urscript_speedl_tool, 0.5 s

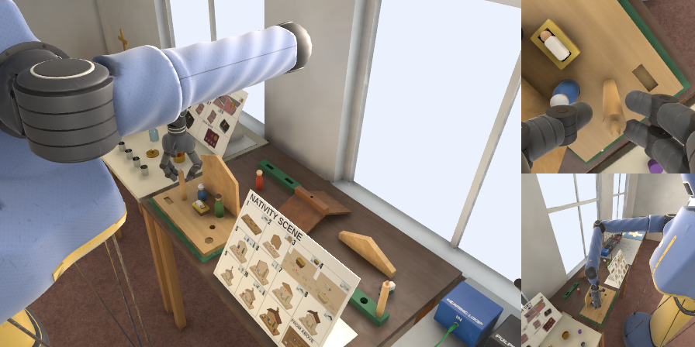R -283 907 1212, -3 100 2, -99 -3 12, 29, tips 0 -26 176, 15 25 178, -15 26 178. Base. Camera 1048, 0 60 80, 100 1 0

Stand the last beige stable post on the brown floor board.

speedl(in_tool([0.023, -0.022, -0.134, 0.00, 0.00, 0.00]), a=5)
rq_move(206)
set_thumb([0.000, 0.000, 0.000])
set_index([0.000, 0.000, 0.000])
set_middle([0.000, 0.000, 0.000])
set_base([0.000, 0.000, 0.000])
